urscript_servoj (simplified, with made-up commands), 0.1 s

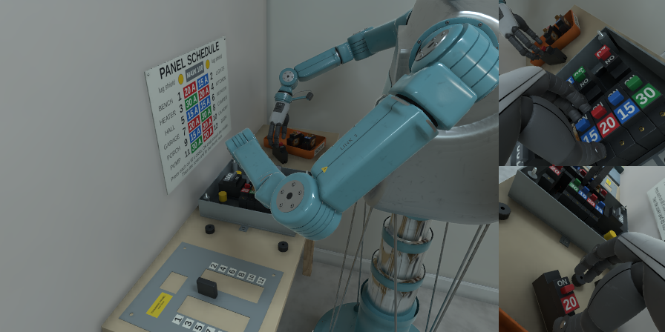R joints 58 54 -82 78 113 -50 -75, 445 -275 72, 0 0 -100, 17 99 0, 59, tips 15 10 124, 24 84 125, 6 84 125. L joints 40 26 -59 90 70 -62 -44, 399 43 67, 0 0 -100, -3 100 0, 37, tips 15 -20 124, 24 -72 126, 6 -72 125. Torso joints 450. Base. Camera 137 806 631, 32 -80 -51, -94 -35 -3
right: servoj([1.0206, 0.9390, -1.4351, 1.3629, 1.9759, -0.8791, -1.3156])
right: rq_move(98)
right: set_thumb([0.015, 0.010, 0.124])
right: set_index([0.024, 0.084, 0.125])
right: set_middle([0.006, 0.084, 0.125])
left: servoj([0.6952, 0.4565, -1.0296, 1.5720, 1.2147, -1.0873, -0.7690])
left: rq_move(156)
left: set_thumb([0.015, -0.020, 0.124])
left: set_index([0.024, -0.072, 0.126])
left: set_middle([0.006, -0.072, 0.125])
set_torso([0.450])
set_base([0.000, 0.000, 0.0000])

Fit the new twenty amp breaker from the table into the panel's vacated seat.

right: servoj([1.0632, 0.7847, -1.4048, 1.1200, 2.0037, -1.2299, -1.7356])
left: servoj([0.6979, 0.4603, -1.0278, 1.5819, 1.2123, -1.0918, -0.7588])
left: rq_move(196)
left: set_thumb([0.019, -0.056, 0.112])
left: set_index([0.022, -0.053, 0.120])
left: set_middle([0.005, -0.054, 0.118])
set_base([0.000, 0.000, -0.0003])
